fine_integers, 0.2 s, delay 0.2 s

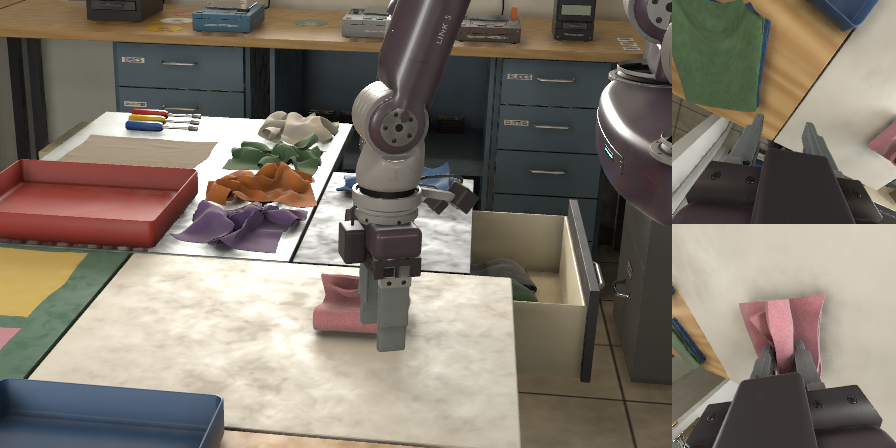R 444 -90 841, 3 52 -85, -6 -85 -52, 31. L 399 303 973, 0 0 -100, 35 -94 0, 56. Base. Camera 331 1312 1456, 11 -93 -34, -99 -12 2
44439,-8953,84058,-25905,829,-128,3064,39899,30272,97311,30896,5547,28,5643,0,0,0

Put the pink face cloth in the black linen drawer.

44330,-10579,84074,-26613,860,-131,5163,39916,30252,97311,30891,5546,29,5643,-4,4,0
